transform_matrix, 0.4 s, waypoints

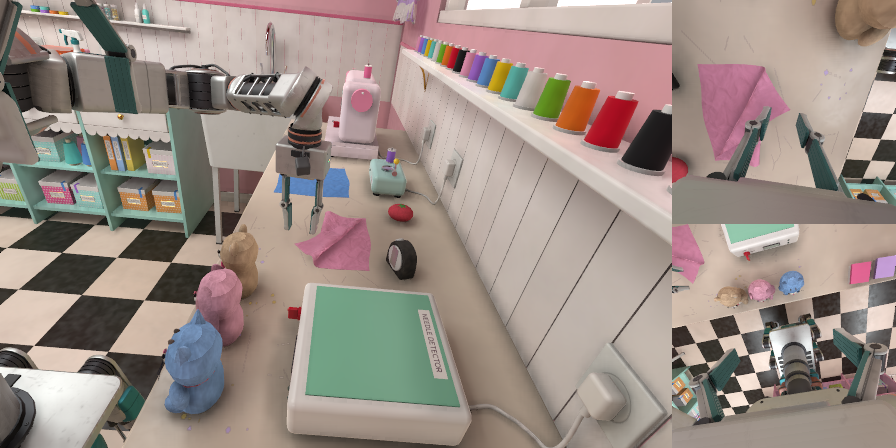R 419 -6 1176, 0 0 -100, 0 -100 0, 144. L 600 316 902, 0 0 -100, -99 14 0, 44. Camera 656 -328 1296, 3 85 -52, 100 3 9
right matrix: 1.000 0.000 -0.001 0.419 0.000 -1.000 0.000 -0.006 -0.001 0.000 -1.000 1.176; gripper: 0.144
left matrix: -0.138 -0.990 0.002 0.600 -0.990 0.138 0.002 0.316 -0.003 -0.001 -1.000 0.902; gripper: 0.044

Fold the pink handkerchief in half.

right matrix: 1.000 0.000 -0.002 0.419 0.000 -1.000 0.001 -0.006 -0.002 -0.001 -1.000 1.176
left matrix: -0.146 -0.989 0.000 0.600 -0.989 0.146 0.002 0.317 -0.002 0.000 -1.000 0.857; gripper: 0.021
